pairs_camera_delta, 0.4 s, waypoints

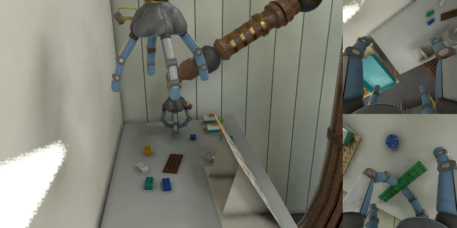R 25 72 1798, 5 93 37, -100 3 4, 25, tips 0 -22 163, 121 0 175, 0 23 163, -128 0 172. L -24 -83 809, 5 93 37, -29 -34 90, 195, tips 0 110 179, 110 0 179, 0 -110 179, -110 0 179. Camera 769, -5 -93 -37

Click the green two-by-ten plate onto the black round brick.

R: position x=+73 y=-39 z=+15 rotation rx=+0.0 ry=-2.3 rz=-0.9 grip=-15 thumb thumb_x=+0 thumb_y=+13 thumb_z=-10 index index_x=-3 index_y=+0 index_z=+1 middle middle_x=+0 middle_y=-20 middle_z=-14 ring ring_x=-2 ring_y=+0 ring_z=-1 | L: rotation rx=+0.1 ry=+0.0 rz=+0.0
